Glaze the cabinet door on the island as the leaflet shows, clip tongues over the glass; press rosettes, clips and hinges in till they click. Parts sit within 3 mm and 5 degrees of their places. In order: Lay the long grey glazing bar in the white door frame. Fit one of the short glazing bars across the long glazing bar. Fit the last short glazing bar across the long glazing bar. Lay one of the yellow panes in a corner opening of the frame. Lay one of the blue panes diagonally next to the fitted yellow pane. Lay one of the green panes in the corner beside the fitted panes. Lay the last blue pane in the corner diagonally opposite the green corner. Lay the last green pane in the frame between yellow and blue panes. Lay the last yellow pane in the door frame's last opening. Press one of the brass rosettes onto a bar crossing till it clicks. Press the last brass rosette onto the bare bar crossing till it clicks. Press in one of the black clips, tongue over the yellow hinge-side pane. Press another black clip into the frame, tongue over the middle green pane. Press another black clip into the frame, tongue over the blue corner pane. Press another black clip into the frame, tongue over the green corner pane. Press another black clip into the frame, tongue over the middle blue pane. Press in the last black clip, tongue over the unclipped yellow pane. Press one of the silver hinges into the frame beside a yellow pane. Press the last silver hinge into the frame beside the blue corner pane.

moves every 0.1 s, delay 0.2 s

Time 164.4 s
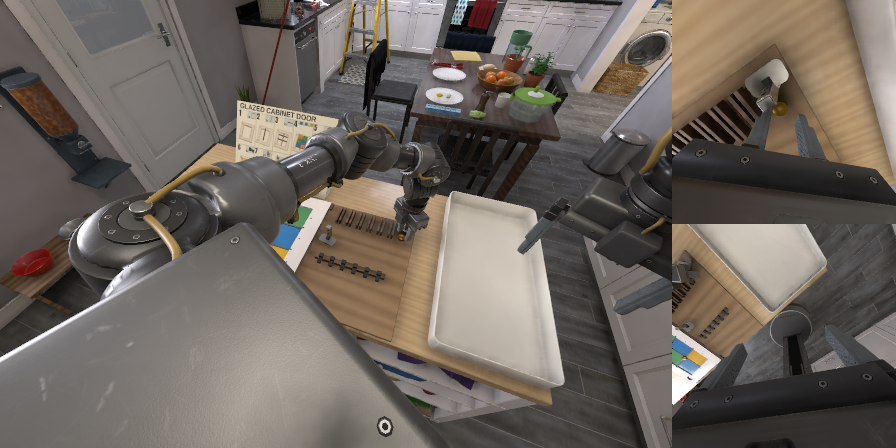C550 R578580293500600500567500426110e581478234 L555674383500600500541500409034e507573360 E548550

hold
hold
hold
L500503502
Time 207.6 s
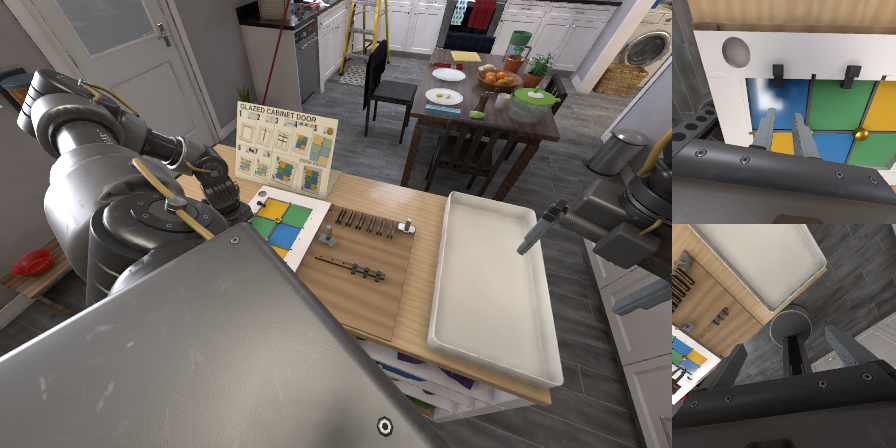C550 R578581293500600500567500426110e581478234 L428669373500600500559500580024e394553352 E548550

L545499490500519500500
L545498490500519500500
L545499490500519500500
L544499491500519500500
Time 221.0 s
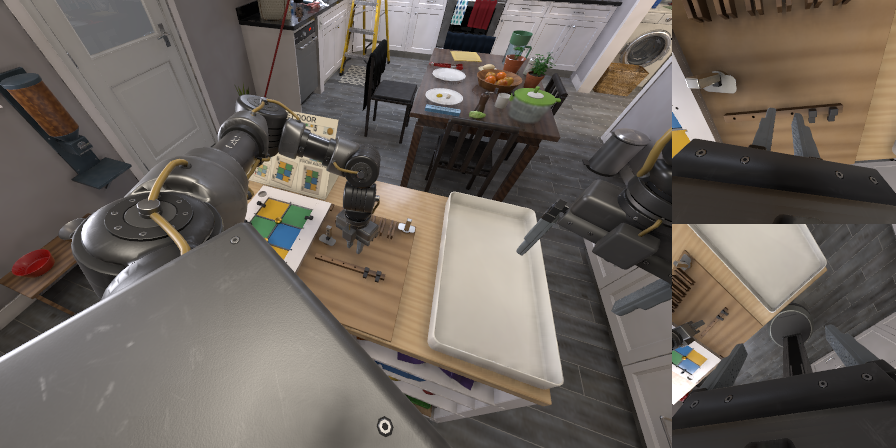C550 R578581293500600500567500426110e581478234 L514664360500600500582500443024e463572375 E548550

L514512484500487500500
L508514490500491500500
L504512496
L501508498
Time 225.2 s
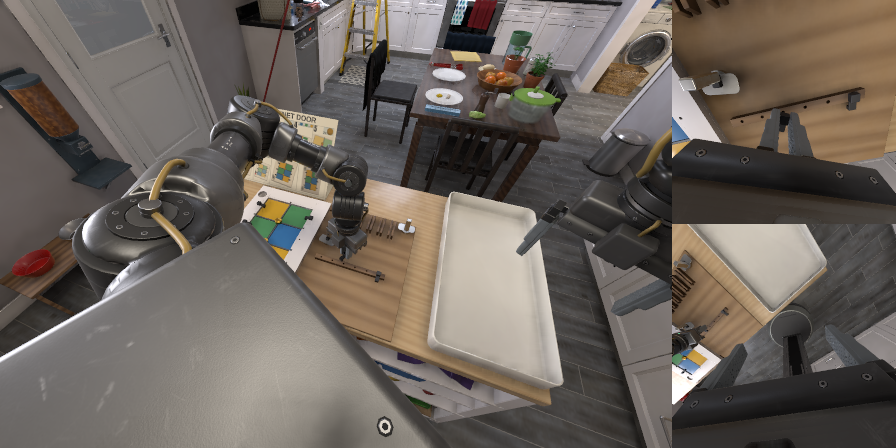C550 R578581293500600500567500426110e581479234 L502669362500600500559500420013e450569375 E548550

L477500512500518500500
L477500512500518500500
L477500512500518500500
L478499512500518500500
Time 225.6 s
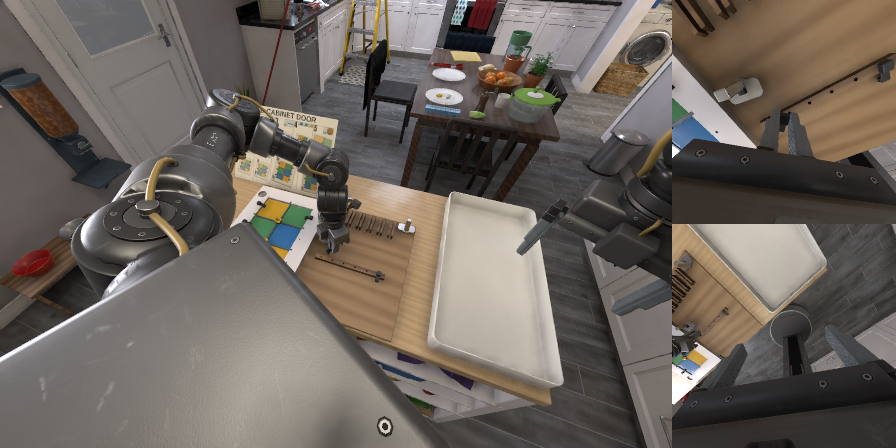C550 R578581293500600500567500426110e581478234 L494668367500600500539500408013e441567374 E548550

L478499512500519500500
L478500512500519500500
L477500512500518500500
L477500511500518500500
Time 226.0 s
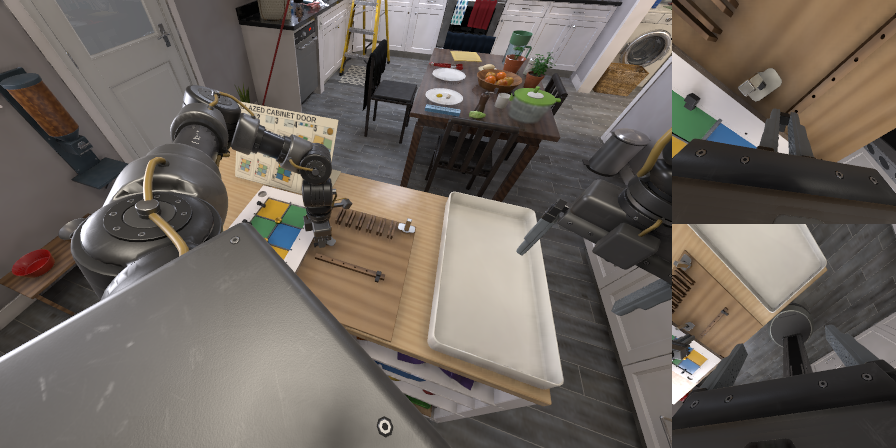C550 R578581293500600500567500426110e581479234 L484668372500600500513500401013e432565372 E548550

L477501511500518500500
L477502512500519500500
L478502511500518500500
L482505509501515500500
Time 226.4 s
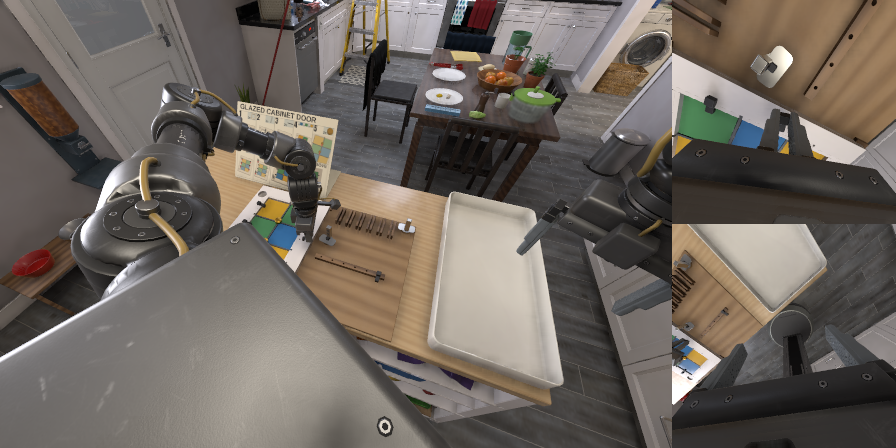C550 R578581293500600500567500426110e581478234 L475669377500600499486499401013e425563370 E548550

L487507507501511500500
L493507504
L498506501500502500500
L500504500
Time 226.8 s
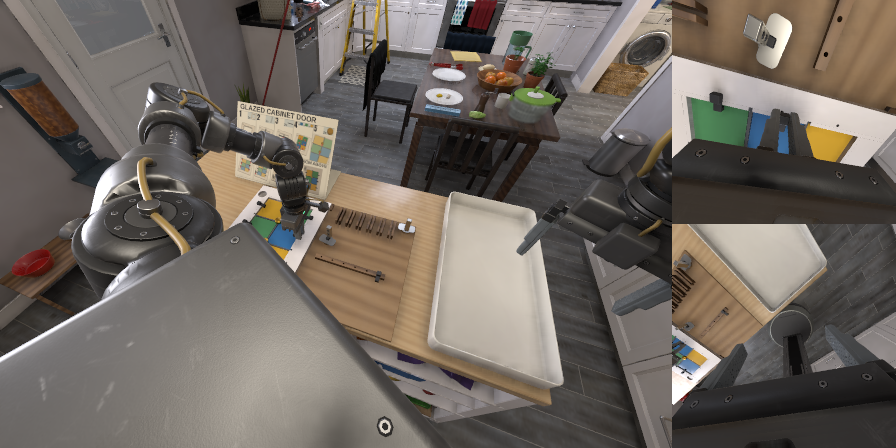C550 R578581293500600500567500426110e581479234 L468671381500600500466500406013e421563369 E548550

L500502500
hold
hold
hold
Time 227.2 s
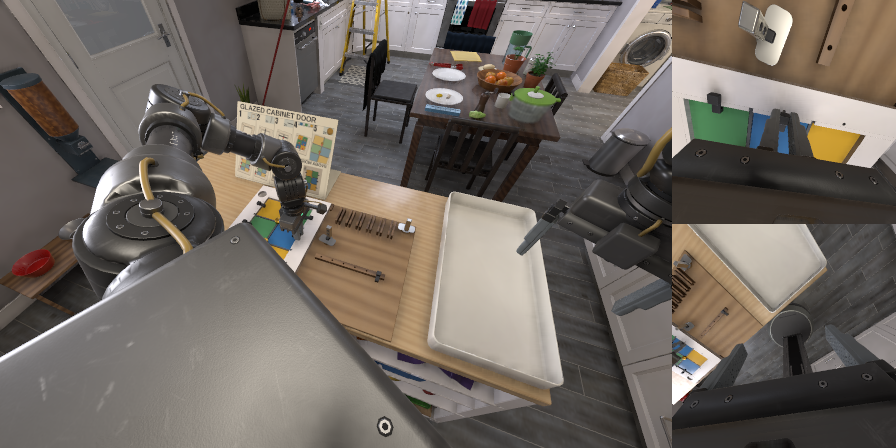C550 R578581293500600500567500426110e581479234 L467673381500600500466500406013e422564369 E548550

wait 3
L500500499
L500502499
L500504499
L501505500
L501505500
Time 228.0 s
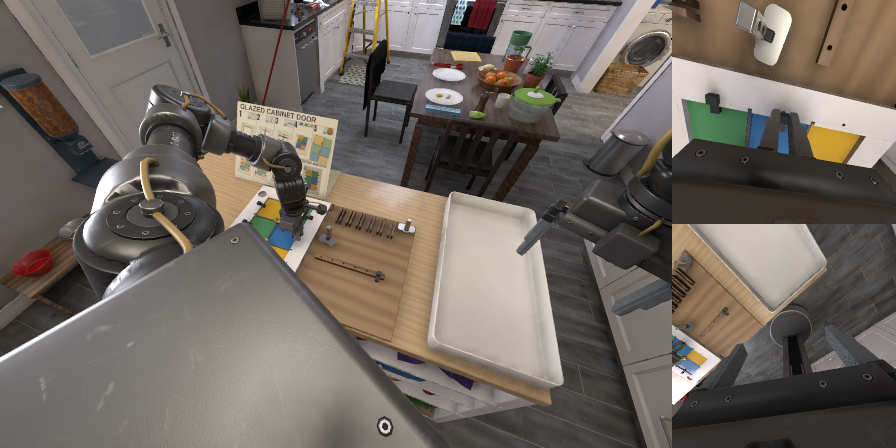C550 R578581293500600500567500426110e581479234 L467673381500600500466500406013e422564369 E548550

L500505500
L500505499
L500505499
L500505499
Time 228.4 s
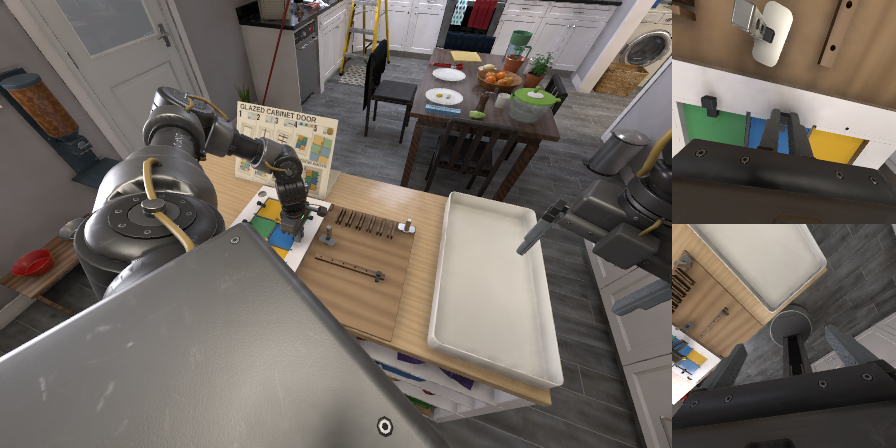C550 R578581293500600500567500426110e581478234 L467676381500600500466500406013e423565369 E548550

L500507499
L500509499
L500511499
L500501501500500500500
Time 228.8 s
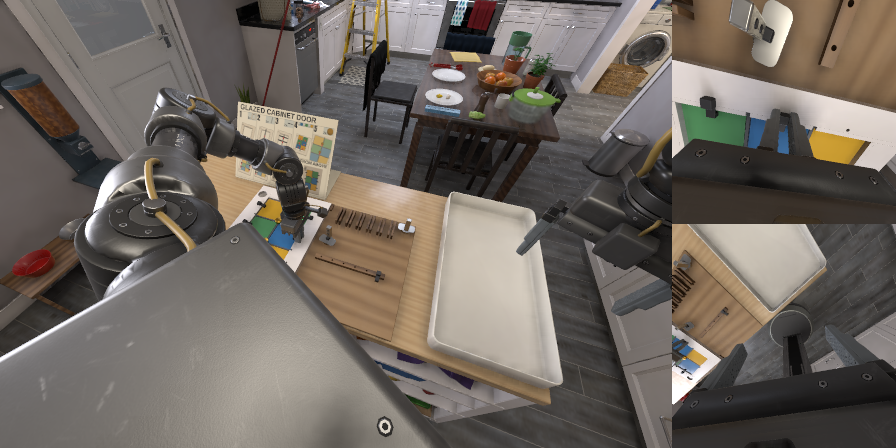C550 R578581293500600500567500426110e581479235 L467676382500600501466501406013e423566370 E548550

L500501500499500500500
hold
hold
hold
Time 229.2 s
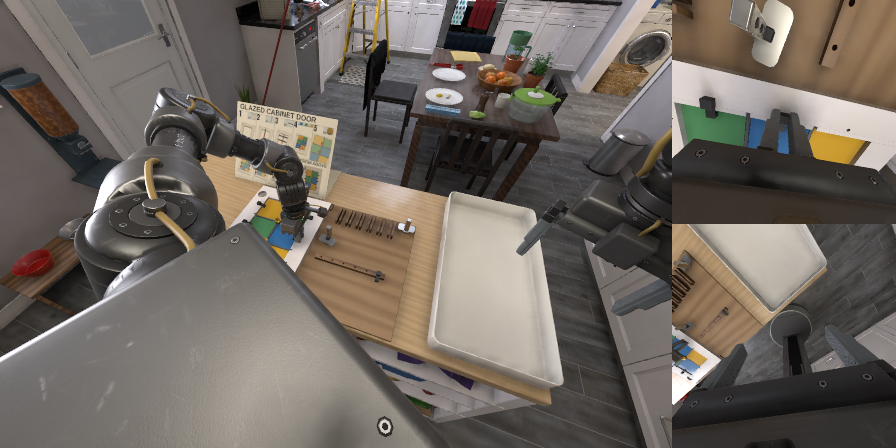C550 R578581293500600500567500426110e581478234 L467676381500600500466500406013e423566369 E548550

hold
L500501500500500500511
L500501499
hold
